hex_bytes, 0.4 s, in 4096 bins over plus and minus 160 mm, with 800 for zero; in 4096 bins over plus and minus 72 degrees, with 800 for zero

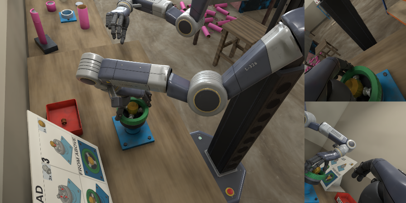R -90 554 805, -5 65 -76, -23 -74 -63, 54, tips 15 12 125, 24 81 125, 6 82 125, -10 40 66, -22 39 59. L -24 638 520, 0 100 0, -89 0 -47, 96, tips 24 11 124, 18 -108 123, 2 -106 125, -13 -101 122, -27 -97 106. Base. Camera 761, 5 75 66, 100 -6 0

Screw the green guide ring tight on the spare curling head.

7FC8008028008008006E68008008008008008008008008008008008008008008007FE8048028008008000008839597C07ED70D7AE7F17607E17EB7A47F480A7DF7F3800800800
